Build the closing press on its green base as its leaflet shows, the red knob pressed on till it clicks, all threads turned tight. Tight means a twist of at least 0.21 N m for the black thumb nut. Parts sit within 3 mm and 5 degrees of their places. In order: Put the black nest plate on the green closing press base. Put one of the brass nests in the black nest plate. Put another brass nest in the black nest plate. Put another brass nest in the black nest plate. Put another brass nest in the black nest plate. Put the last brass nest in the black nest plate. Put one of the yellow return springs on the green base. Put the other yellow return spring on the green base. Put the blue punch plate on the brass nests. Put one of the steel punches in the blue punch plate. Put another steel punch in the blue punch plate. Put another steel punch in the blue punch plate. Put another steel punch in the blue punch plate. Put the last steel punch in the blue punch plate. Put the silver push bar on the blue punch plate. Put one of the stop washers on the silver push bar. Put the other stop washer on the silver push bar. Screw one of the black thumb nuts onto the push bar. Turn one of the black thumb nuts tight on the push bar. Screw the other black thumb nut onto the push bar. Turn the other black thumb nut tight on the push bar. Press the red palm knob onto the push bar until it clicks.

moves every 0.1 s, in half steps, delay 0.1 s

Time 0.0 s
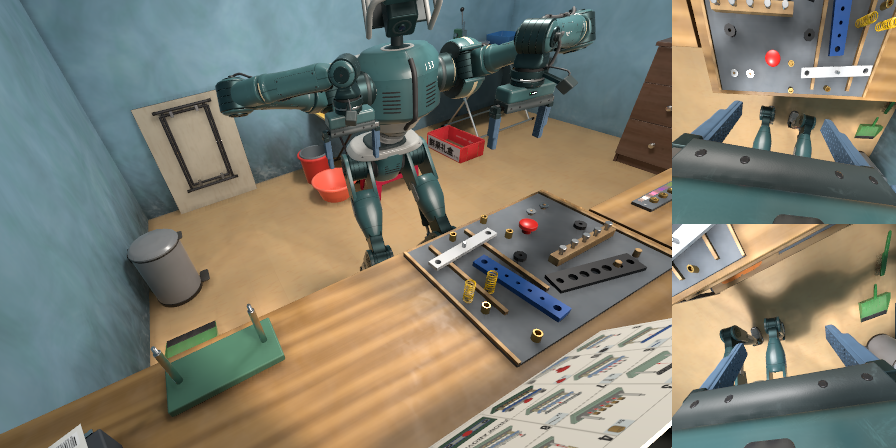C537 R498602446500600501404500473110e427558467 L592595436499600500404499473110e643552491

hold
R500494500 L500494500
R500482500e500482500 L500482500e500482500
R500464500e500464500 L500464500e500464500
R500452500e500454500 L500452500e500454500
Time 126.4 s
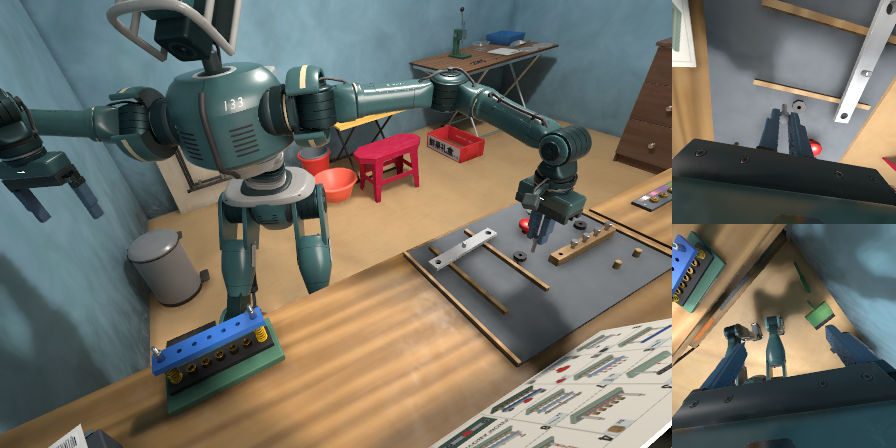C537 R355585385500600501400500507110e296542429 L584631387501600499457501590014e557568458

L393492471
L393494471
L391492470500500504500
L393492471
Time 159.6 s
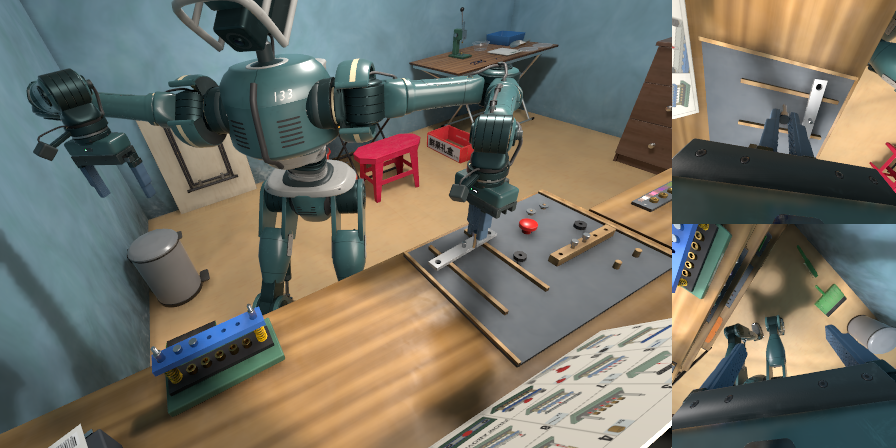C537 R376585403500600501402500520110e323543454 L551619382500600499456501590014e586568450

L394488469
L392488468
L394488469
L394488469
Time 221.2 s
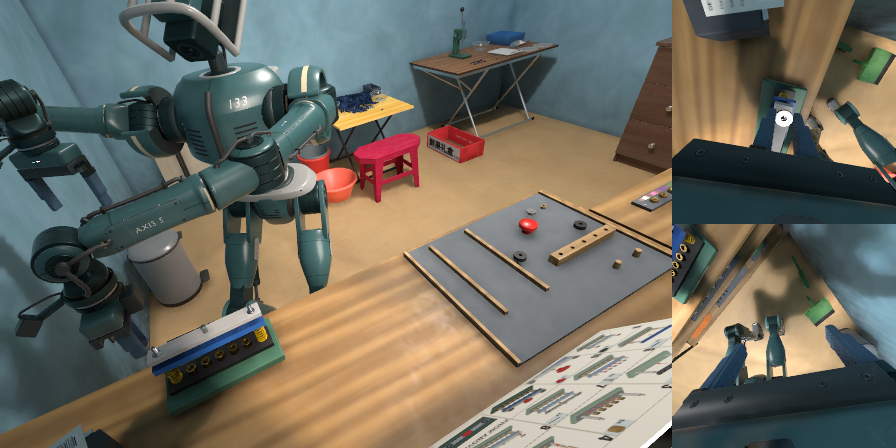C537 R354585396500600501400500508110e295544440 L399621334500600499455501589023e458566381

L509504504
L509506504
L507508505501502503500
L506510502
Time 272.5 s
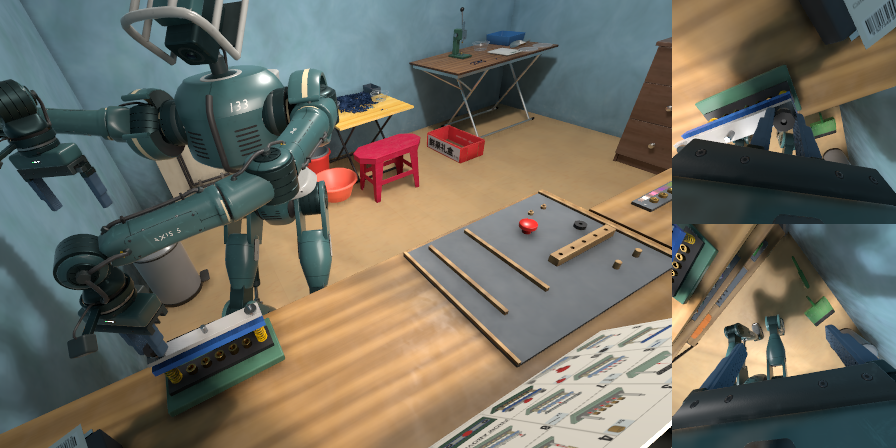C537 R354585395500600501400500508110e296545440 L401625334498600499411498545027e463571380

L503500503499618497500
L503500503499616497500
L504500502500616496500
L504500502500616496500e497494501
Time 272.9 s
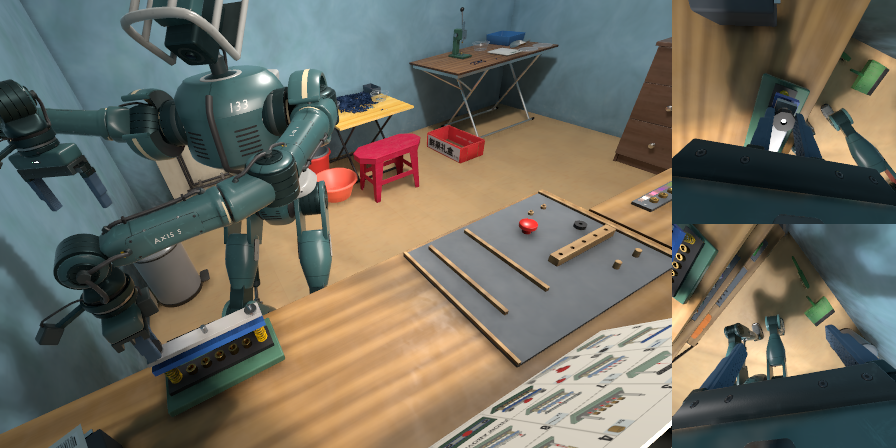C537 R354585395500600501400500508110e296545440 L401625335498600500463499593027e462572380

Re500500500 L504500502499616497500
L504500502499618497500
L504500502499616497500
L504500500499616497500
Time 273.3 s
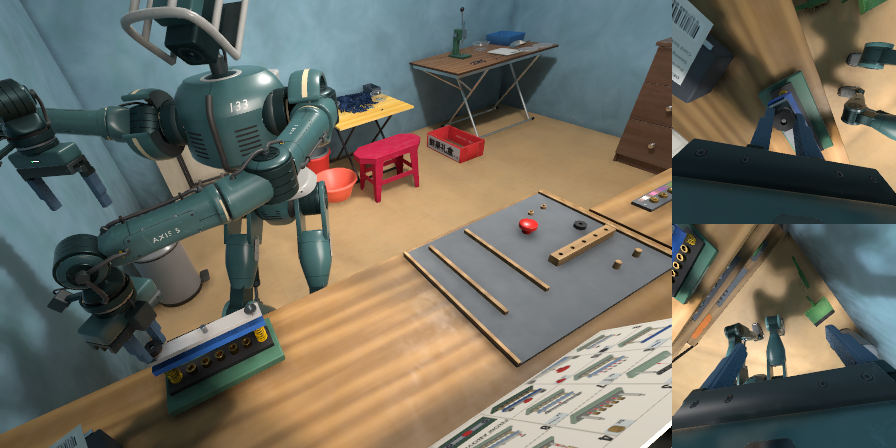C537 R354585395500600501400500508110e296545440 L401626335498600500553501585027e462570380

L504500500499616497500
L504500500498616499500
L504500500498616499500e503496499
Re500500500 L503500499498616499500
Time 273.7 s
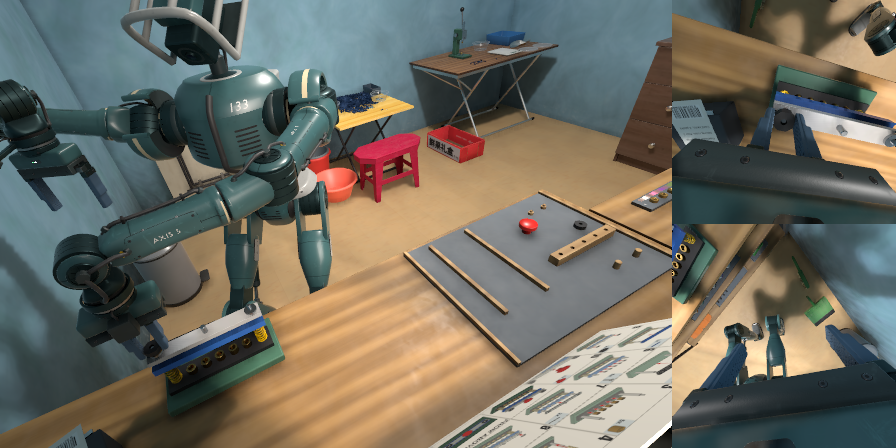C537 R354585395500600501400500508110e295544440 L401626335499600500596501527027e462571380

L503500499498610499500e503494499
L503500499498584499500
L503500499498550499500
L503500499499524497500
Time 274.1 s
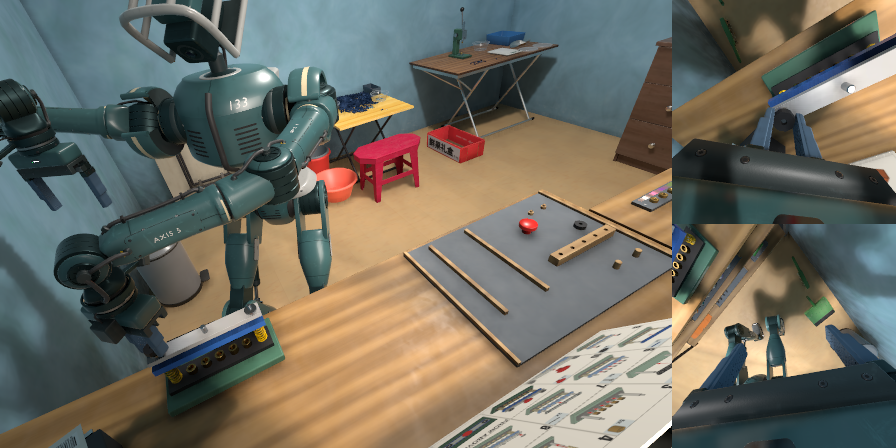C537 R354585396500600501400500508110e296544440 L401626335498600500594502466027e463570380

hold
hold
L503500499498498499510
L503500499498490499509
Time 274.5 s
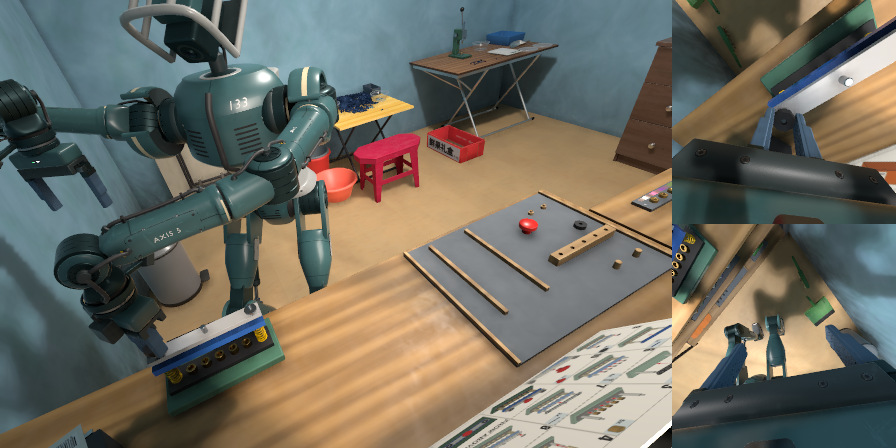C537 R354585396500600501400500508110e295544440 L401626335498600499594501466032e463570380

L503500499501452498500
L500500500500414500500
L497500501500394500500
L498500499500388500500e498496499
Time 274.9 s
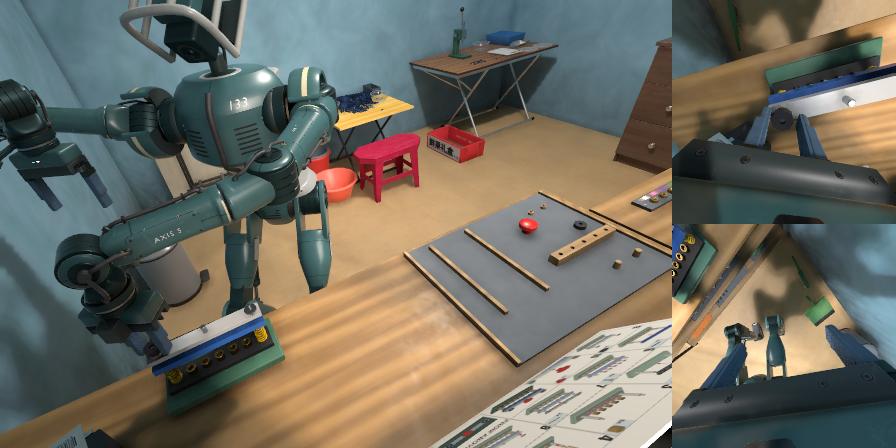C537 R354585395500600501400500508110e295544440 L401626335499600500596501527036e463571380

L500500500500386500500
L500498500500388500500
L500498500500386500500
L499502502500386500500
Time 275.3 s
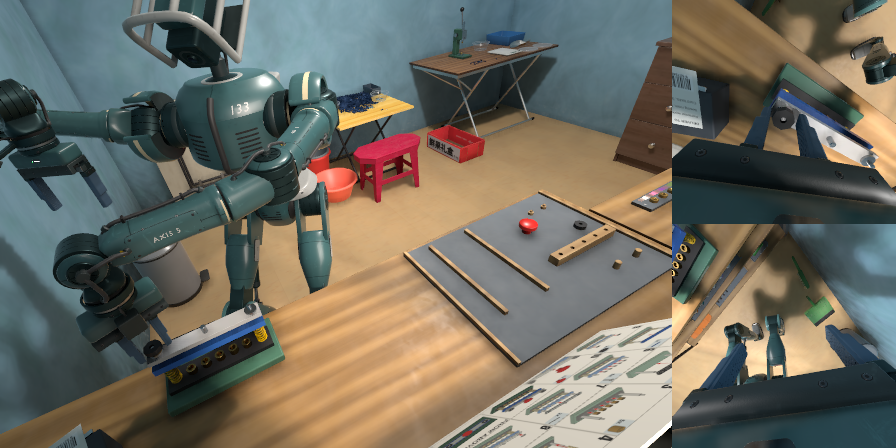C537 R354585396500600501400500508110e296546440 L401625335499600500553501585036e462571380

L499502502499388502500e502496501
L500500500499386502500
L501500498499384502500
L500504500500386500500
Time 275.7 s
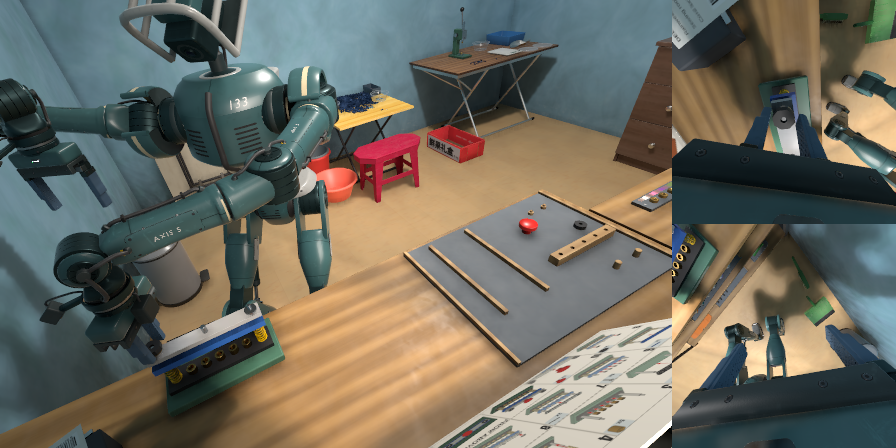C537 R354585396500600501400500508110e295544440 L401626335499600499473500596036e463571380

L500500500502388501500e498498499
L500498500500388500500
L500498500500386500500
L499498502499388502500
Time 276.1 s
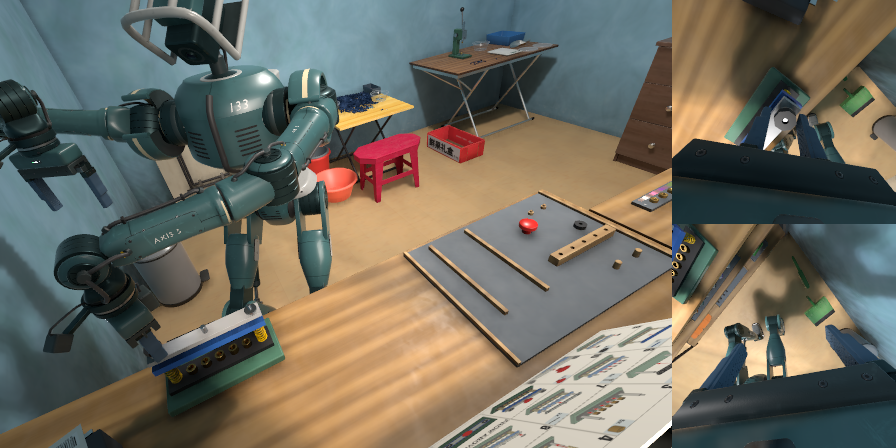C537 R354585395500600501400500508110e296545440 L401626335499600500407499536036e462571380

L500500500499384502500
L500500500500386500500e500498500
Re500500500 L500502500500386500500
L500500500499386502500
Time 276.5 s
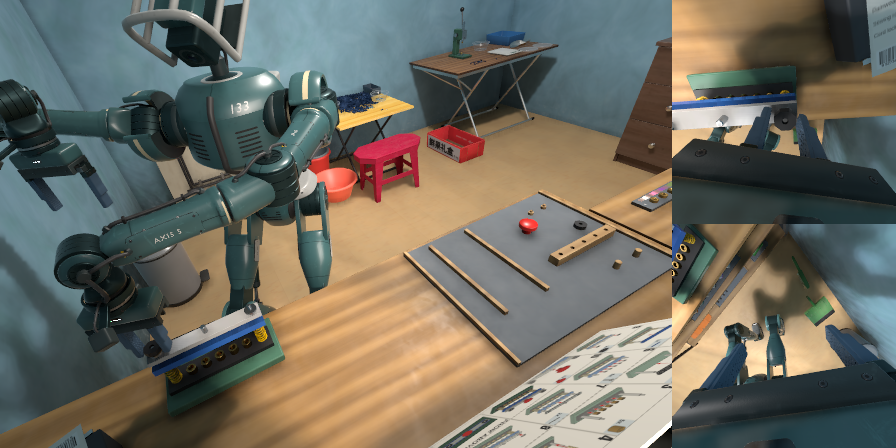C537 R354585395500600501400500508110e296546440 L401625335499600499411499455036e462571380

L500498500499386502500
L500504500502392501500
L498500499500418500500
L500500500500450500482
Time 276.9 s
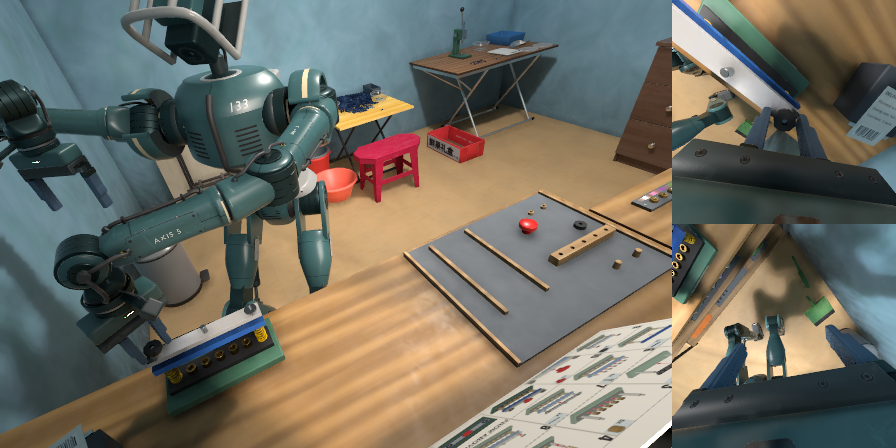C537 R354585395500600501400500508110e296545440 L401626335499600500456499410036e462571380

L500498500499480502500
L500500500500496500500
L502500501500502500500
hold
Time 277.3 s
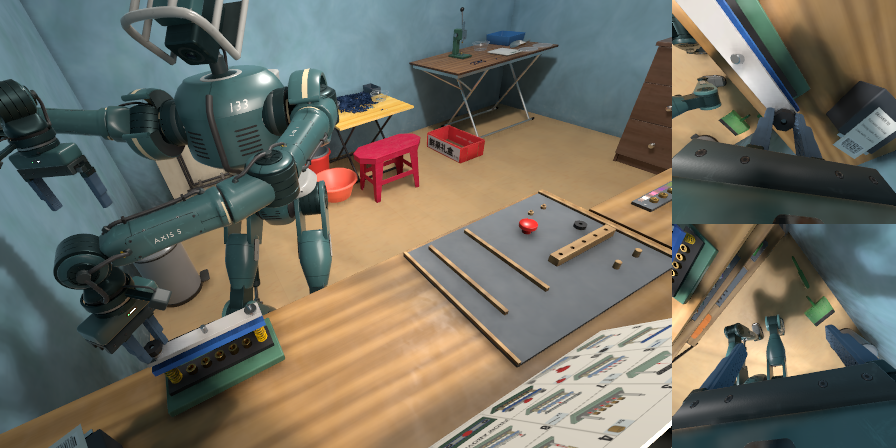C537 R354585395500600501400500508110e296545440 L401626335499600499463499407027e462572380

hold
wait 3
L501500503500546500500
L501500503501590498500
L501500503501612498500
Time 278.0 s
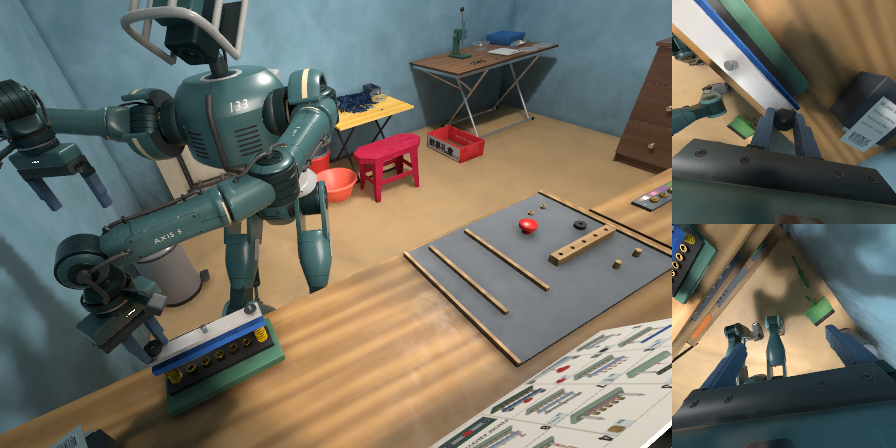C537 R354585395500600501400500508110e296545440 L401626335499600499436499423027e462572380

L501500503501614498500e500496500
L501500503501616498500
L501500503499616497500
L501500503499616497500
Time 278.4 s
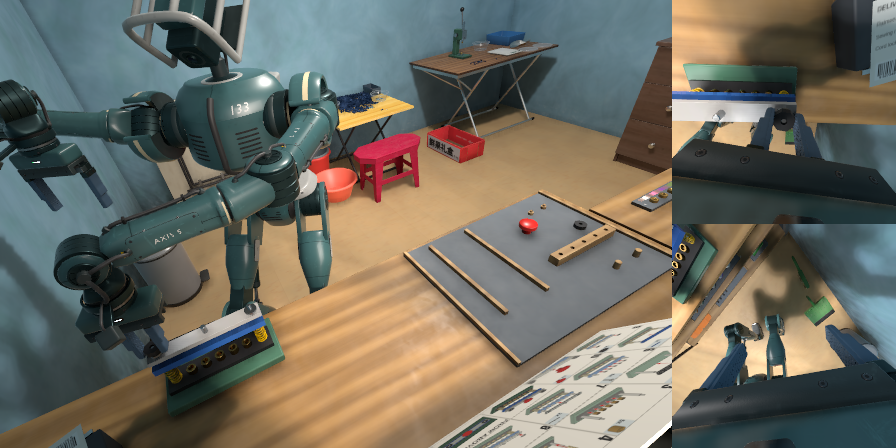C537 R354585395500600501400500508110e296546440 L401626334498600499400498494027e463572380

L503500503501616498500e500494500
L503500503501618498500
L500500500500476500500
hold
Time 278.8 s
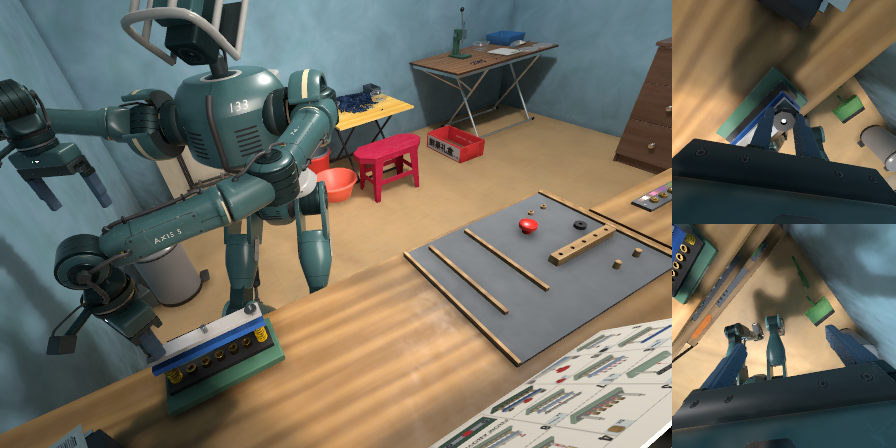C537 R354585395500600501400500508110e296545440 L401626335498600499410498544027e462572380

hold
hold
hold
L500500500500510500500
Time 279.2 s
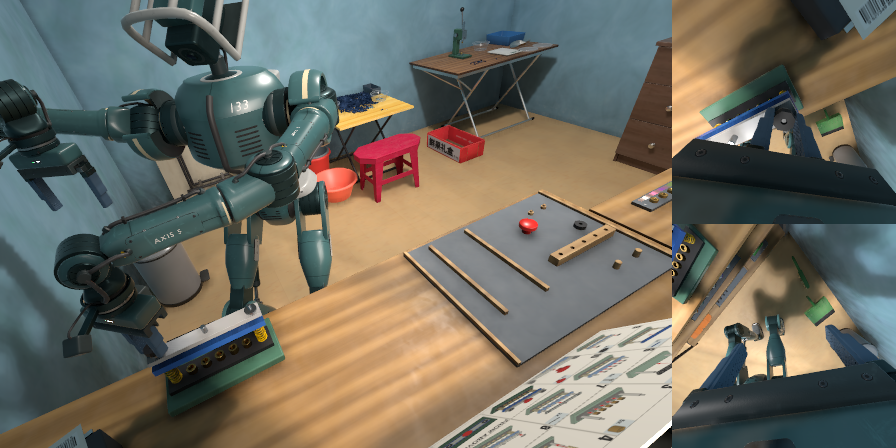C537 R354585396500600501400500508110e296545440 L401626335498600499403498524027e462572380

L500500500500520500500
L500500500500524500500
L500500500500526500500
L500500500500526500500
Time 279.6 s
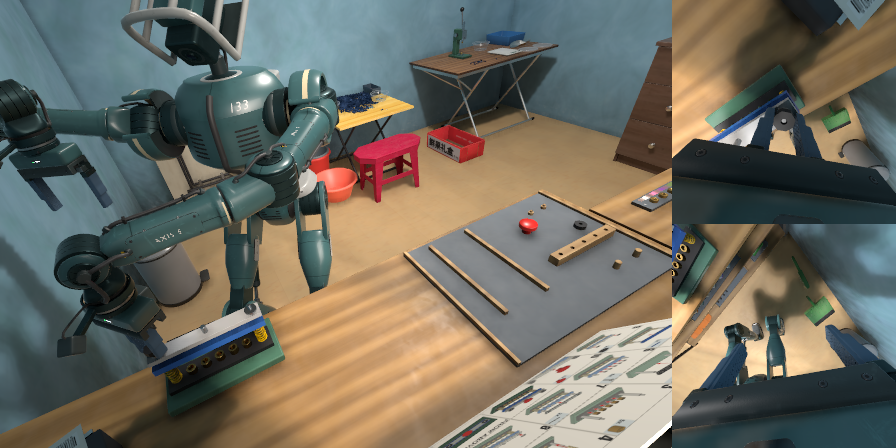C537 R354585395500600501400500508110e296545440 L401626335498600499408498538027e462572380

L500500500500524500500
L500500500500516500500
hold
hold
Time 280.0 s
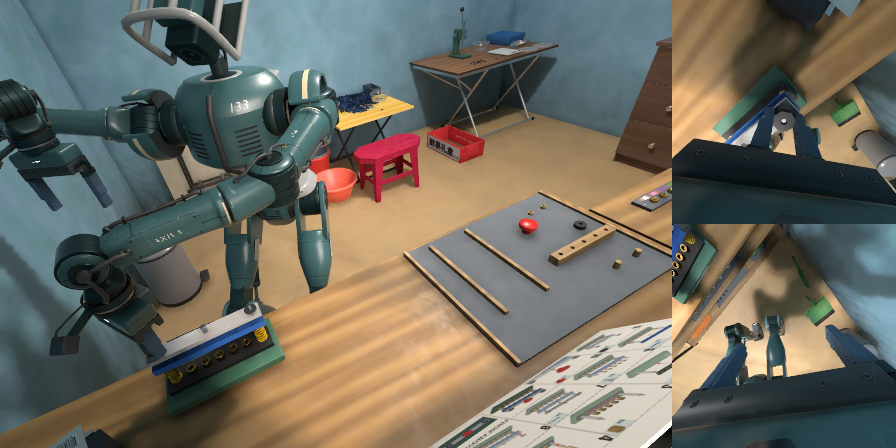C537 R354585395500600501400500508110e296545440 L401626335498600499412499548027e462572380

L500500500500502500510
hold
L500500500500502500500
hold
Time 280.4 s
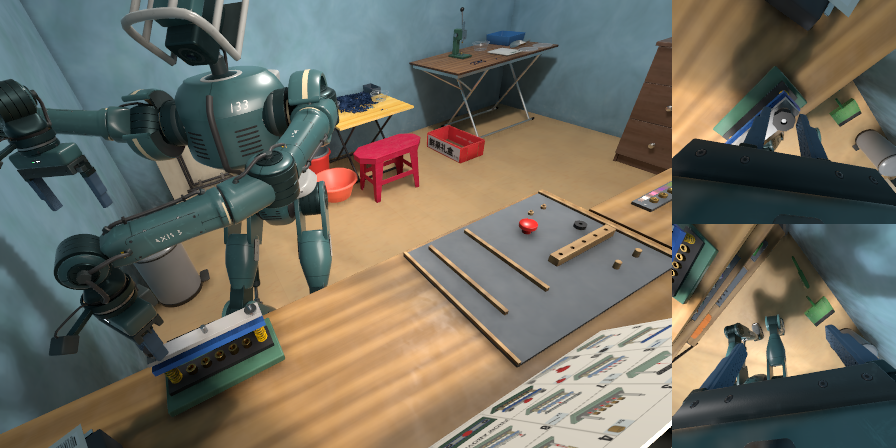C537 R354585395500600501400500508110e296545440 L401626335498600499412499548037e462572380

L500496500
L500480500
L506462502500500500503
L532456516500496500500
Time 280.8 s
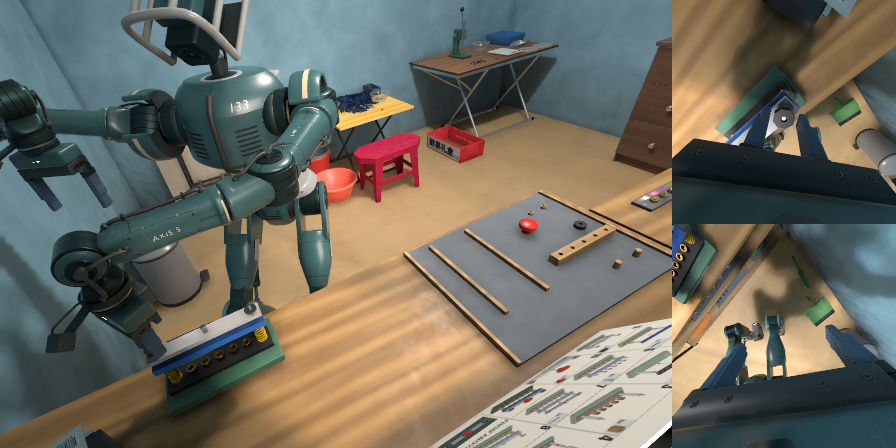C537 R354585395500600501400500508110e296545440 L402620335498600499413499549040e463570380

L563462531500494500500
L587478541500492500500e617492490
L597494547500490500500e622498499
L600506550502490501500e620506509
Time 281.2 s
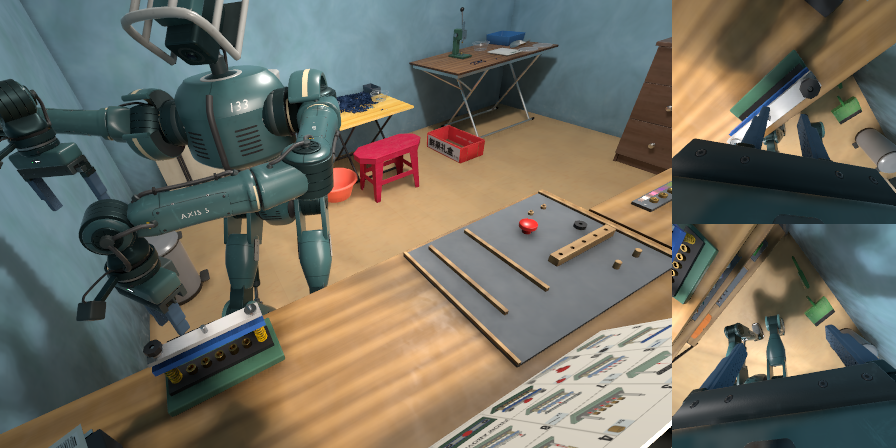C537 R354585395500600501400500508110e296545440 L417616342498600498410499544040e485568378

R500500500 L600512550503490499500e614510517
L598514550503492499500
L602512551503492499500
L602510551502492501500
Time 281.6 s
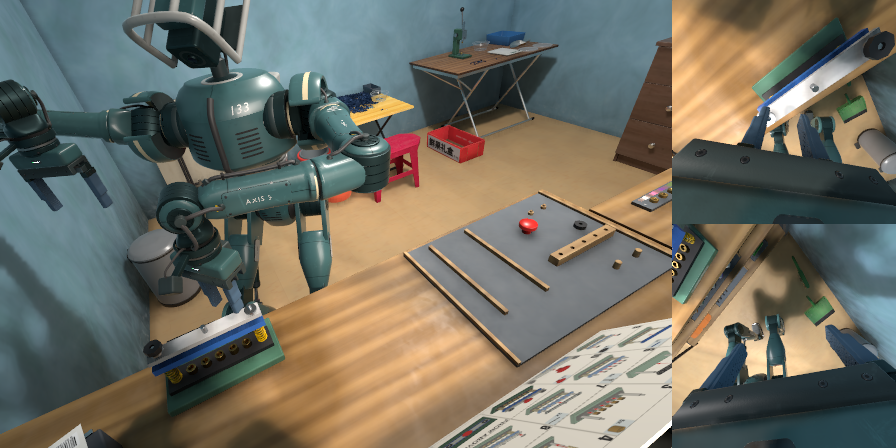C537 R354585395500600501400500508110e296546440 L439618353498600498408499538040e509571383

L600514550503492499500
L600516550503492499500
L598514550503492499500e590500566
L600514550500492500500
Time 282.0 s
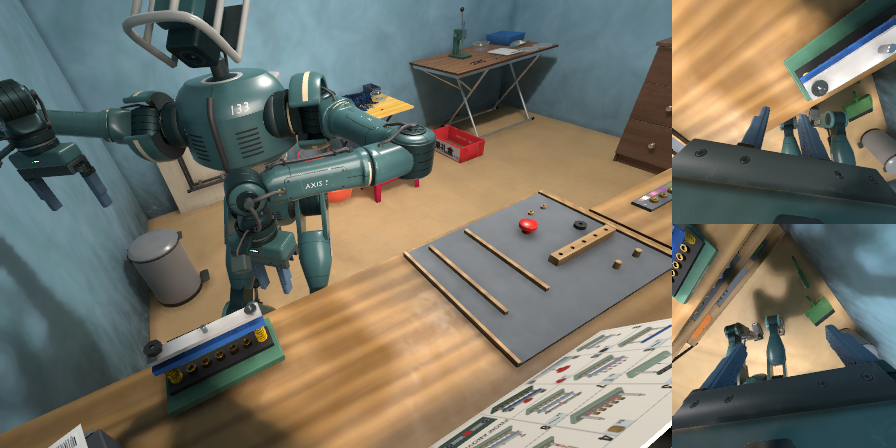C537 R354585395500600501400500508110e296545440 L462621365498600499405499532040e529572395

L599514548500492500500
L600516550503492499500
L600512550503492499500
L598510550500492500500
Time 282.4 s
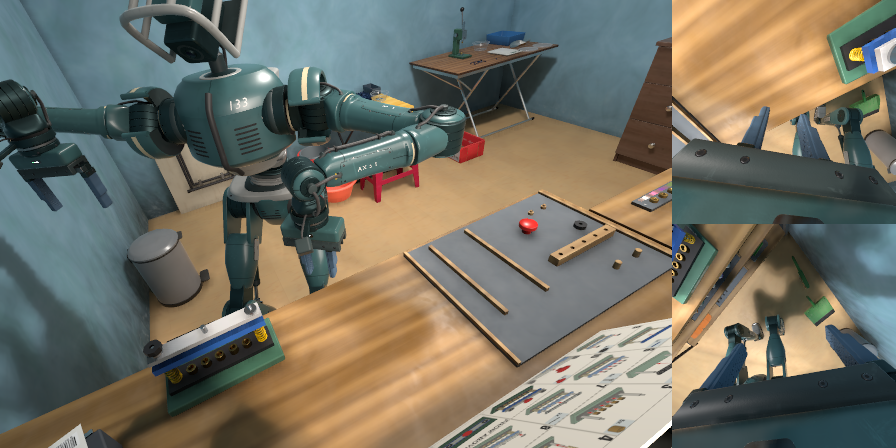C537 R354585395500600501400500508110e295544440 L481624374498600498404499527040e546572415

L599512548500492500500
L599512548501492498500
L598512550503492499500
L597512549502492501500e524488614
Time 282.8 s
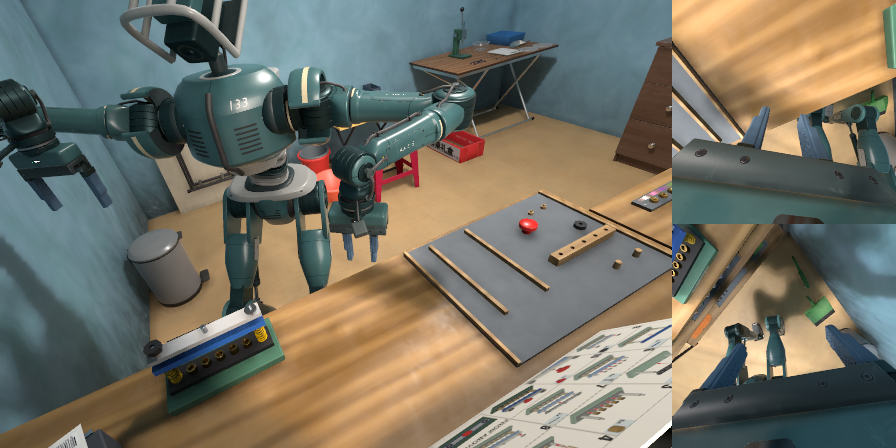C537 R354585395500600501400500508110e295544440 L502627384498600498402499522040e556569439

L600514550500492500500
L598512550500492500500
L598510550501492498500e498482603
L599512548501492498500e491488596
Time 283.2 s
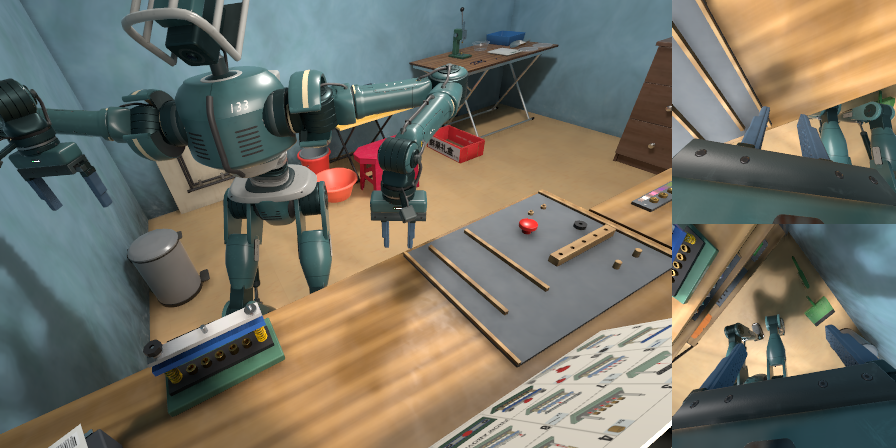C537 R354585395500600501400500508110e296545440 L525630396499600498401499515040e557565463

L597514547500494500500e486488585
L598514550500494500500e483486577
L598512550500492500500e481486566
L600514550501492498500e481490557
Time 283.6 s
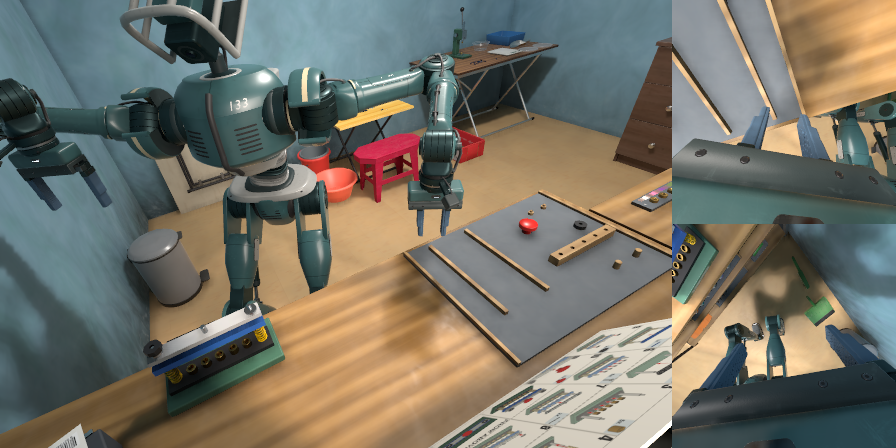C537 R354585395500600501400500508110e296544440 L544632405498600498401499511040e554562480

L599512548501492498500
L599510548501492498500
L597512549500492500500
L600514550500492500500e490502524
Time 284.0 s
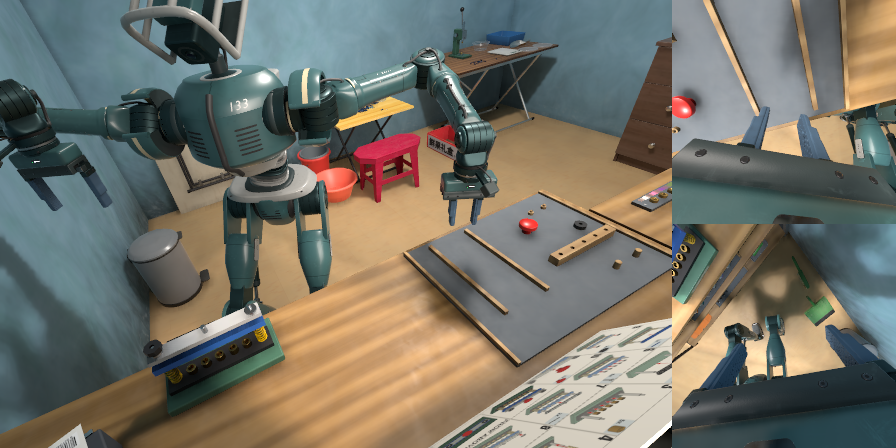C537 R354585395500600501400500508110e296545440 L568635417499600498400499504040e550561488

L598512550501492498500e494508515
L597512549501492498500
L599512548501492498500
L597512547500492500500
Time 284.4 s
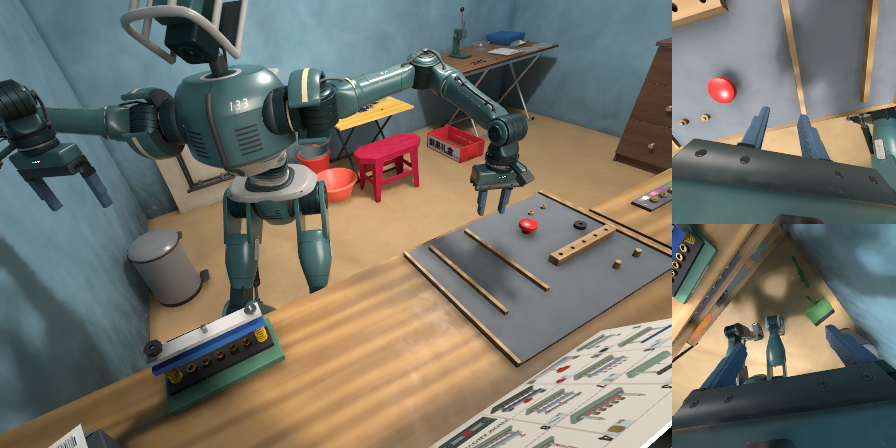C537 R354585395500600501400500508110e296545440 L589638427499600498400499498040e550562489

L597512547500492500500
L590512544501494498500
L583510541499494497500
L572508534499494497500
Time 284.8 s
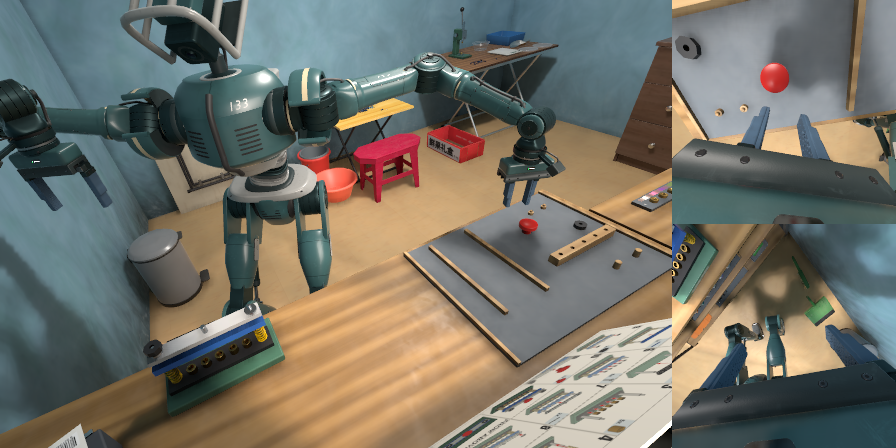C537 R354585395500600501400500508110e296545440 L608640436499600497400499493040e552565485

L558506528501496498500
L542504520501496498500
L529504514
L515502506
